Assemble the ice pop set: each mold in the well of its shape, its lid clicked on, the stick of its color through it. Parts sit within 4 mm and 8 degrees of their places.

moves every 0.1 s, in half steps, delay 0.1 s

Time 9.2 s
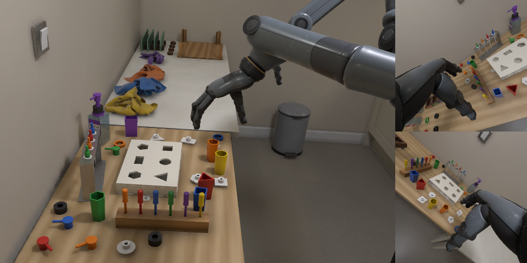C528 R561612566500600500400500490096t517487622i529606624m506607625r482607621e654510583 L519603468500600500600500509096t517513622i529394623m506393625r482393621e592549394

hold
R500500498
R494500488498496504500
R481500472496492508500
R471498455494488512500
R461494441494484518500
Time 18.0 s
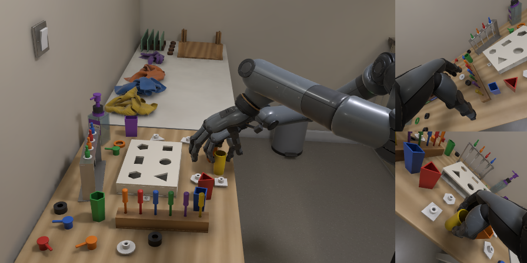C528 R528673537500600501400500491035t517519624i526571625m506571625r487541567e632637580 L518626468500600500600500509096t517513622i529394623m506393625r482393621e592572394

Rt500503499i500498499m500499499
Rt501510498i500495498m500497498r500500498
Rt501514497i500494498m500496498r500500497
R500496500
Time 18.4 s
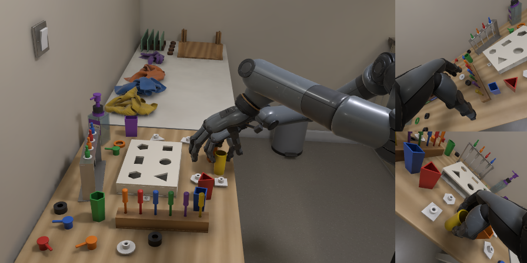C528 R528673537500600500400500491034t517519624i526569624m506569624r487541567e632637580 L519626468500600500600500509096t517513622i529394623m506393625r482393621e592572394

R500480500t501512498m500495499r500500497
R496462500i499493499r500500497
R474448498r500500497
R448444495t501512498m500494498r500500497
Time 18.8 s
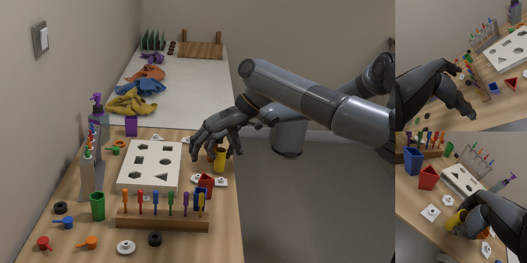C528 R528669537500600500400500491032t517521623i526570624m506569624r487541563e631636580 L518626468500600500600500509096t517513622i529394623m506393625r482393621e592572394

R426450493r500500497
R412462492t501513498
R404472492t501514497i499492498m500494498r500501497
R404482492502498502500t501516497m500493498
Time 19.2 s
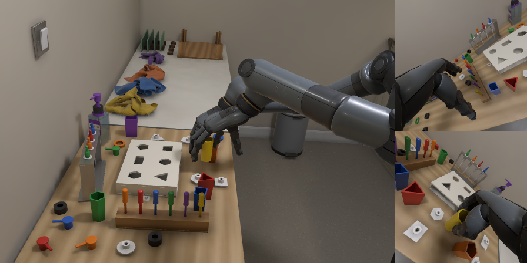C528 R513659536501600500400501491032t517520623i526569625m506569624r487541559e616632576 L518626468500600500600500509096t517513622i529394623m506393625r482393621e592572394

R404490492
R404498492r500501499
R412504492
R424508493
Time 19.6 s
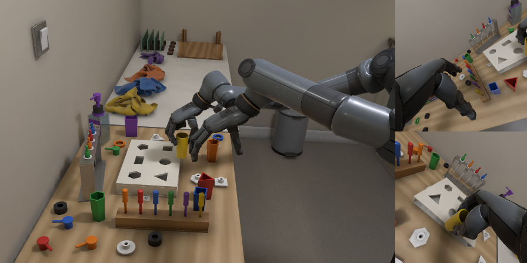C528 R492656534501600501401501490032t517521623i526569625m506569624r487542557e600625565 L519626468500600500600500509096t517513622i529394623m506393625r482393621e592572394

R450516497
R476522498
R492518500
hold
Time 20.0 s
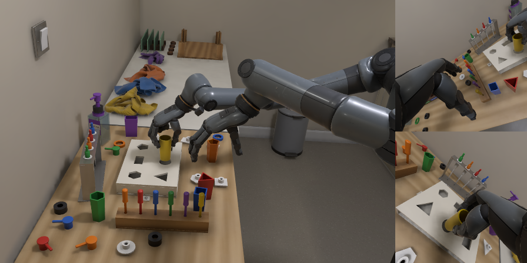C528 R480659533501600501401501490032t516521623i526569625m506569624r486543556e591620557 L518626468500600500600500509096t517513622i529394623m506393625r482393621e592572394

hold
hold
hold
R502504500
R504508500t503515497
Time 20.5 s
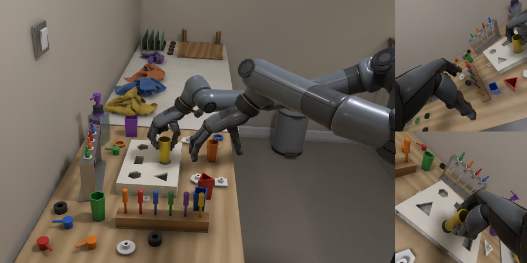C528 R480660533500600501401500490032t516521623i526569625m506569624r486543556e591620556 L518626468500600500600500509096t517513622i529394623m506393625r482393621e592572394

R504510498
R502510498
R502512498500500498500
R502512500
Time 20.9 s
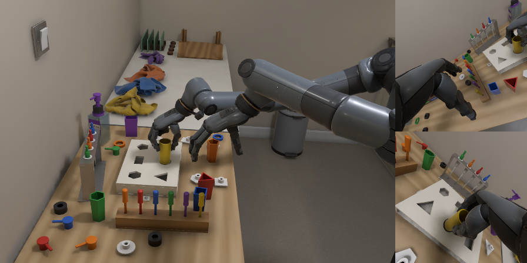C528 R481662533500600501400500490032t518521623i526569625m506569624r486543556e592621556 L518626468500600500600500509096t517513622i529394623m506393625r482393621e592572394

R500510500
R500510500
R500510500
R502512500
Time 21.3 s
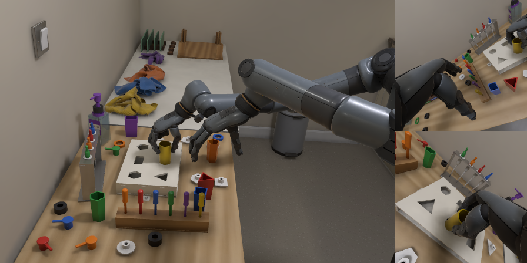C528 R481665533501600501400501490032t518521623i526569625m506569624r486543556e592622556 L518626468500600500600500509096t517513622i529394623m506393625r482393621e592572394

R502512500
R500512500
R500510500
R500510500t500516497
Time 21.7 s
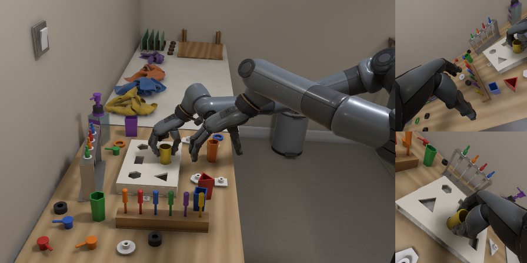C528 R481667533501600501401501490032t518521623i526569625m506569624r486543556e592622555 L518626468500600500600500509096t517513622i529394623m506393625r482393621e592572394

R500512500
R500512500
R502510500
R502510500
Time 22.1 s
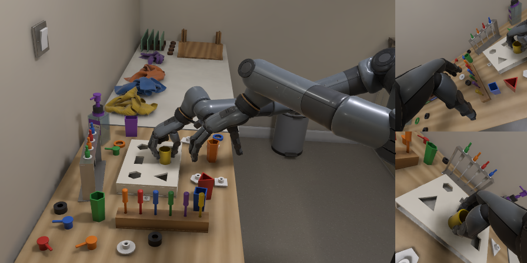C528 R481670533501600501401501490032t517521623i526569625m506569624r486543556e592623555 L518626468500600500600500509096t517513622i529394623m506393625r482393621e592572394

R500510500
R500510500
R500510500
R500500500
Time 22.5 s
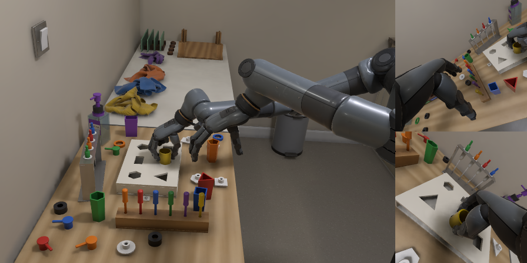C528 R481671533500600501400500490032t516521623i526569624m506569624r486543556e592623554 L519626468500600500600500509096t517513622i529394623m506393625r482393621e592572394

hold
hold
hold
hold
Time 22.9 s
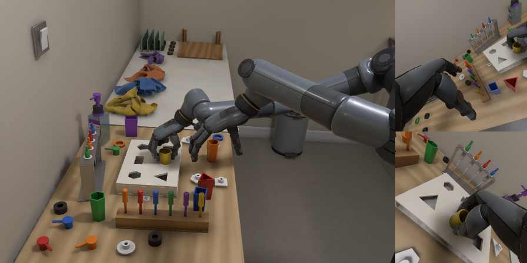C528 R481671533500600501400501490032t516521623i526569624m506569624r486543556e592623554 L518626468500600500600500509096t517513622i529394623m506393625r482393621e592572394

Rt503516497
hold
R500504500
R500510500
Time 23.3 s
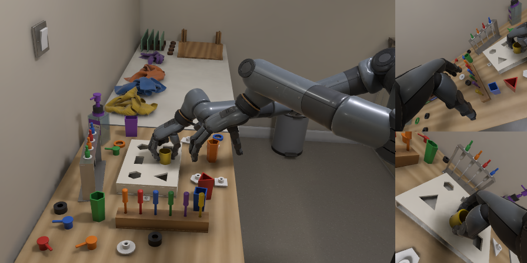C528 R481671533500600501400501490032t517521624i526569624m506569624r486543556e592623554 L519626468500600500600500509096t517513622i529394623m506393625r482393621e592572394

R502512500
hold
hold
R500506502
R500502502
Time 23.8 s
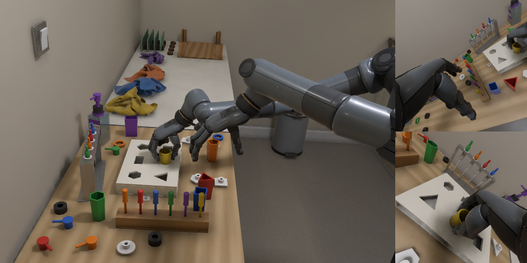C528 R481671533500600501400500490032t518521623i526569624m506569624r486543556e592623554 L519626468500600500600500509096t517513622i529394623m506393625r482393621e592572394

hold
hold
R502502500
hold
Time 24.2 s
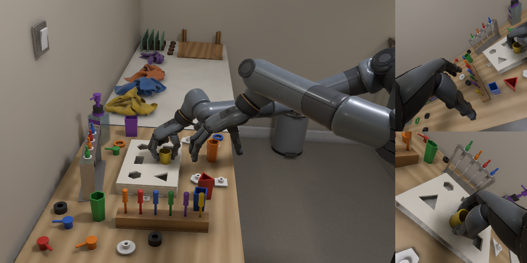C528 R481671533500600501401501490032t518521624i526569624m506569624r486542556e592623554 L519626468500600500600500509096t517513622i529394623m506393625r482393621e592572394

hold
Rt500512498i500494499m500495498
Rt500504500i500498500m500498500
Rt500499500i500501500m500501500
Ri500501500m500501500
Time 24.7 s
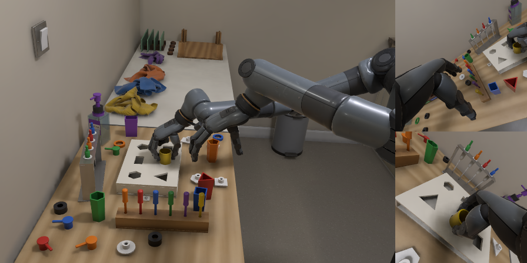C528 R481671533500600501400501490033t517520624i526569625m506569624r486542556e593623554 L519626468500600500600500509096t517513622i529394623m506393625r482393621e592572394

Rt501499500i500502500m500502500
Rt500498500i500502500m500503500
Rt500495500i501507500m500507500r500499502
Rt500491500i501511500m500511500r500499505
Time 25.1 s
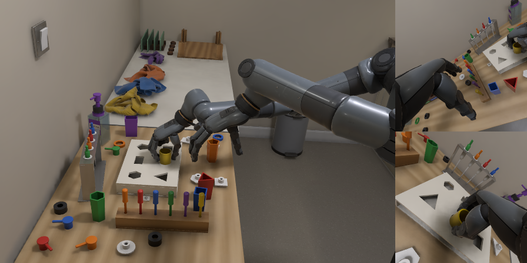C528 R481672533501600501400501490038t518518624i526572625m506572624r486542556e593623554 L518626468500600500600500509096t517513622i529394623m506393625r482393621e592572394

Rt499494500i501509500r500499505
Rr500499506
Rr500499505
Rr500499504
